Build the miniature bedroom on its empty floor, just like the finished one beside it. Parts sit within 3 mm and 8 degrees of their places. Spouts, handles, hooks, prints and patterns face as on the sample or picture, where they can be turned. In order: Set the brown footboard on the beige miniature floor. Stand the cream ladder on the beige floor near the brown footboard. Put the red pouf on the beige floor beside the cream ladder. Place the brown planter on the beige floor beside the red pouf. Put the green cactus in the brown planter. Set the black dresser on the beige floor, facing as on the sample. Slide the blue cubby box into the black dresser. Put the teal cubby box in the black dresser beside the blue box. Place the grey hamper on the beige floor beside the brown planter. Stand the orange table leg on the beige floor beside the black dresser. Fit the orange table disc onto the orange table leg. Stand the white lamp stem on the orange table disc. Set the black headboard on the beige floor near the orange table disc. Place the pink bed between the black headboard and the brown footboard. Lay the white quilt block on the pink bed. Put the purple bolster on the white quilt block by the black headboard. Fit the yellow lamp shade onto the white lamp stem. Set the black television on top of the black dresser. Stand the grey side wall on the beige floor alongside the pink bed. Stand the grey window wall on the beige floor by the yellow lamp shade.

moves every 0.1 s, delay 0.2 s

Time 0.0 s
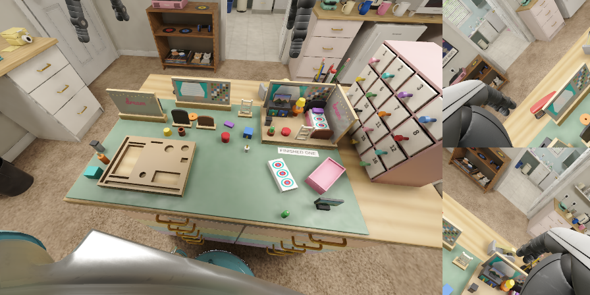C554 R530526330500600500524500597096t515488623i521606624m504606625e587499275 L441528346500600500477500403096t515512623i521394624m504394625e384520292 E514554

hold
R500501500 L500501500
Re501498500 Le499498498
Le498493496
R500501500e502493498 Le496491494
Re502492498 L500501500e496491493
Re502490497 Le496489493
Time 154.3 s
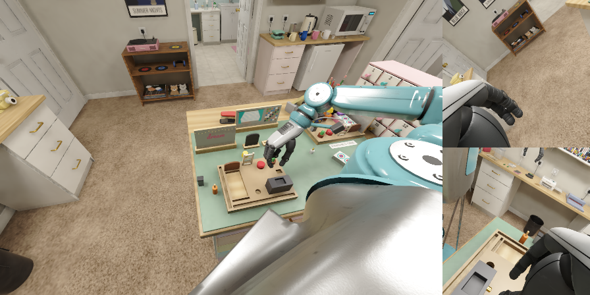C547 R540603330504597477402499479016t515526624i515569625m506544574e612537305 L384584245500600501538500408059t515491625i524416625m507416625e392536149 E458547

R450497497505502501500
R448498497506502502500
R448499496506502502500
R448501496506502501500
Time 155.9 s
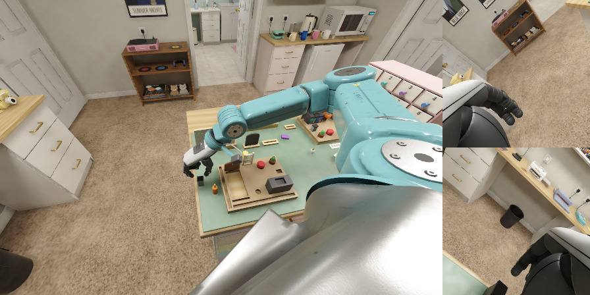C547 R480614326500600500401500486019t515523624i515571625m506544574e572546340 L384583245500600501538500408059t515491625i524416625m507416625e392536149 E458547

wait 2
R501505499
R501511499
R500515500
R500515500
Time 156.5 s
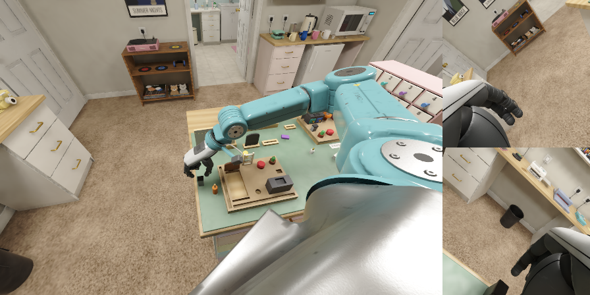C547 R481616326500600499401500486019t515523624i515571625m506544574e572547340 L384583245500600501538500408059t515491625i524416625m507416625e392536149 E458547

R500513500
R500509500
R500505500
hold
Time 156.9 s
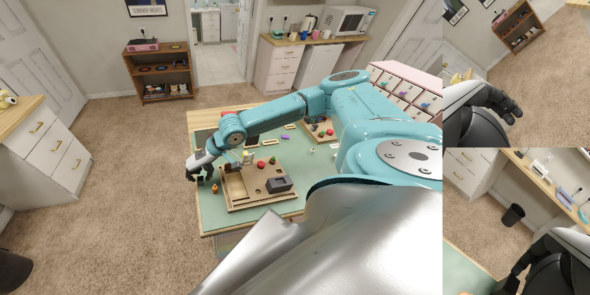C547 R480621326500600499401500486019t515523624i515571625m506544574e571549340 L384583245500600501538500408059t515491625i524416625m507416625e392536149 E458547

hold
R500500500
Rt500503500i500498500
Rt500505500i500496500
Rt500505500
Rt500505500i500496500
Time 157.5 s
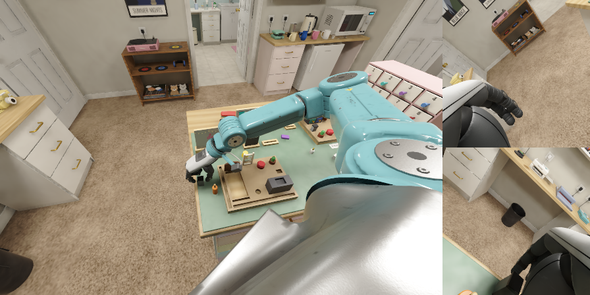C547 R481622326500600500401500486016t515525624i515569625m506544574e571550340 L384583245500600501538500408059t515491625i524416625m507416625e392536149 E458547

Rt500504500i500496500
Rt500504500i500496500
Rt500504500i500496500
Rt500504500i500496500
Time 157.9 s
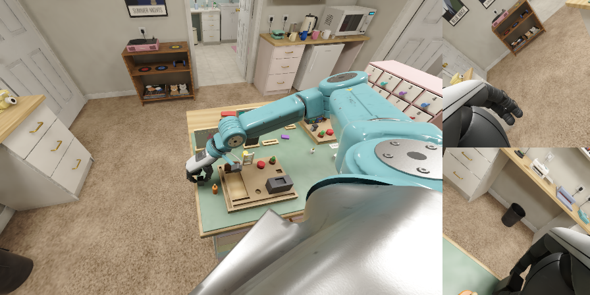C547 R481622326500600500401500486009t515530624i515565625m506544574e571550340 L384583245500600501538500408059t515491625i524416625m507416625e392536149 E458547

Rt500502499i500498499
Rt500507498i501493498m500500498
Rt501511496i502489496m500500497
Rt501512496i502488496
R500499500t501512496m500500497
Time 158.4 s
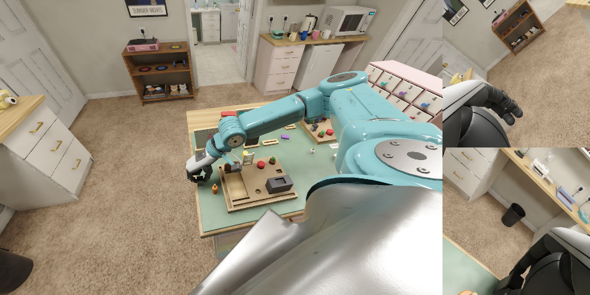C547 R481622326500600500401500486006t515532624i515563625m506544573e571549340 L384583245500600501538500408059t515491625i524416625m507416625e392536149 E458547

R500494500m500500497
R501488500m500500497
R506482501m500500497
R513479501
